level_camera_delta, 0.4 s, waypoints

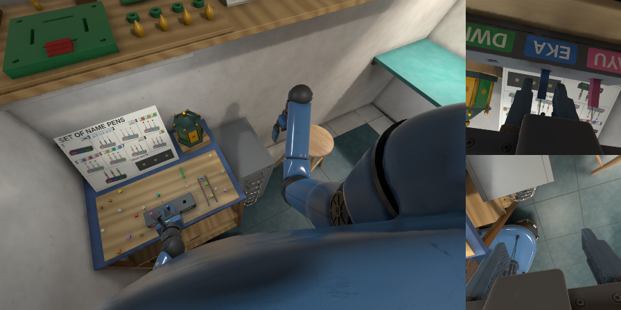R 227 701 505, 0 100 0, 94 0 35, 94. L -276 845 219, -36 58 73, -90 0 -44, 28. Base. Camera 927, 0 87 50, 100 0 0

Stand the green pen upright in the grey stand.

L500411504 B500500500
